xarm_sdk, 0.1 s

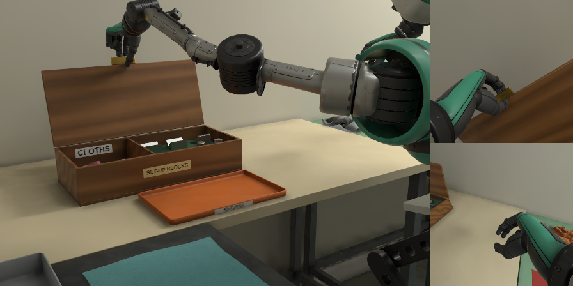R 495 -210 242, 0 51 -86, 100 0 0, 18, tips 15 31 124, 24 63 125, 6 63 125, -10 41 66, -21 39 60. L 774 449 298, 41 0 -91, -91 -1 -41, 14, tips 15 -32 124, 23 -61 125, 6 -61 125, -10 -40 66, -21 -39 59. Base. Camera -514 946 434, 82 -50 -27, -52 -85 -1
right.set_servo_cartesian([494.8, -209.9, 241.8, -179.7, -30.4, 90.0])
right.set_gripper_position(157)
right.move_thumb(15.0, 30.6, 124.1)
right.move_index(23.6, 63.3, 124.8)
right.move_middle(6.3, 63.5, 125.2)
right.move_ring(-9.8, 40.7, 66.0)
right.move_little(-21.4, 39.3, 59.5)
left.set_servo_cartesian([774.2, 449.4, 298.1, -155.7, -0.3, -89.7])
left.set_gripper_position(123)
left.move_thumb(15.2, -32.3, 123.7)
left.move_index(23.1, -61.0, 124.8)
left.move_middle(6.4, -61.3, 124.6)
left.move_ring(-9.8, -40.5, 65.5)
left.move_little(-21.2, -38.9, 59.3)
base.move(0.0, 0.0, 0.0)

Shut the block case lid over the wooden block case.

right.set_servo_cartesian([495.0, -209.8, 241.9, -179.7, -30.4, 90.0])
right.set_gripper_position(161)
right.move_thumb(15.0, 30.1, 124.0)
right.move_index(23.6, 64.0, 124.8)
right.move_middle(6.3, 63.8, 125.1)
right.move_ring(-9.8, 40.8, 66.1)
right.move_little(-20.9, 39.6, 58.9)
left.set_servo_cartesian([774.3, 449.8, 295.6, -156.0, -0.1, -89.7])
left.set_gripper_position(70)
left.move_thumb(15.2, -36.6, 122.2)
left.move_index(23.1, -59.8, 124.3)
left.move_middle(6.3, -59.4, 123.8)
left.move_ring(-9.8, -40.4, 63.0)
left.move_little(-21.2, -39.5, 56.7)
